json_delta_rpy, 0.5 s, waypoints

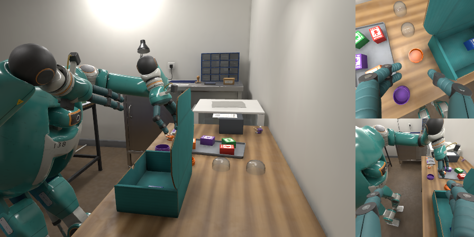R 384 -175 245, -14 88 -46, 99 17 2, 126, tips 0 -75 146, 12 74 147, -12 74 147. L 526 64 121, 42 -17 -89, -37 -93 1, 53, tips 0 36 146, 12 -35 147, -12 -35 146. Base. Camera 772 -741 363, -26 93 -24, 96 26 -2

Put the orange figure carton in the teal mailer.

{"right": {"position": {"x": -0.1, "y": 0.1, "z": 0.2}}, "left": {"position": {"x": 27.7, "y": 125.0, "z": -24.9}, "rotation": {"roll": 0.1, "pitch": 0.5, "yaw": 31.9}, "grip": 0.43, "thumb": {"thumb_x": 0.0, "thumb_y": 0.3, "thumb_z": 0.0}, "index": {"index_x": 0.0, "index_y": -0.3, "index_z": 0.0}, "middle": {"middle_x": 0.0, "middle_y": -0.3, "middle_z": 0.0}}}
